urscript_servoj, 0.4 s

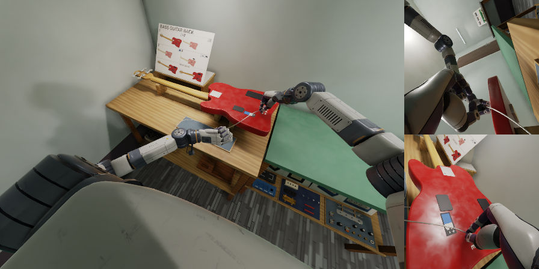R joints 76 19 -80 60 86 -46 -3, 711 -16 969, -2 16 -99, 75 66 9, 0, tips 15 42 125, 17 51 126, 6 45 63, -10 43 56, -22 42 51. L joints 5 39 -29 106 -42 28 4, 522 95 950, 91 -41 -8, 38 89 -26, 5, tips 17 -32 106, 18 -61 108, 7 -44 74, -10 -40 66, -22 -39 59. Torso joints 737. Base. Head 26 53. Camera 117 33 1440, 54 26 -80, 44 -90 0
servoj([1.3313, 0.3335, -1.3914, 1.0497, 1.4949, -0.8085, -0.0560]) # right
rq_move(255) # right
set_thumb([0.015, 0.042, 0.125]) # right
set_index([0.017, 0.051, 0.126]) # right
set_middle([0.006, 0.045, 0.063]) # right
set_ring([-0.010, 0.043, 0.056]) # right
set_little([-0.022, 0.042, 0.051]) # right
servoj([0.0822, 0.6771, -0.4978, 1.8523, -0.7380, 0.4968, 0.0778]) # left
rq_move(241) # left
set_thumb([0.017, -0.032, 0.106]) # left
set_index([0.018, -0.061, 0.108]) # left
set_middle([0.007, -0.044, 0.074]) # left
set_ring([-0.010, -0.040, 0.066]) # left
set_little([-0.022, -0.039, 0.059]) # left
set_torso([0.737])
set_base([0.000, 0.000, 0.0000])
set_head([0.4534, 0.9252])

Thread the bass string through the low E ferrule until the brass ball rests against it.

servoj([1.2645, 0.3286, -1.2629, 0.9309, 1.6765, -0.8362, -0.0723]) # right
rq_move(253) # right
set_thumb([0.016, 0.054, 0.120]) # right
set_index([0.018, 0.040, 0.121]) # right
set_middle([0.006, 0.045, 0.062]) # right
set_ring([-0.011, 0.042, 0.056]) # right
set_little([-0.021, 0.041, 0.051]) # right
rq_move(240) # left
set_thumb([0.017, -0.032, 0.107]) # left
set_index([0.018, -0.061, 0.107]) # left
set_ring([-0.010, -0.040, 0.065]) # left
set_little([-0.021, -0.039, 0.059]) # left
set_base([0.000, 0.000, 0.0003])
set_head([0.4510, 0.9247])
